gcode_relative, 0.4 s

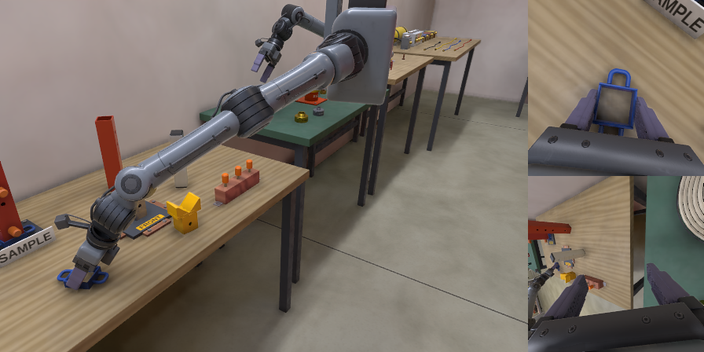R 422 -228 295, 31 53 -79, -10 -81 -58, 94. L 540 770 21, 53 11 -84, 20 -98 0, 59. Base. Camera -74 1306 629, 26 -85 -45, -95 -30 1

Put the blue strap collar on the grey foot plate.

T2 G91 G1 X-0.1 Y0.1 Z10.0 A0.0 B0.0 C0.0 S48.8
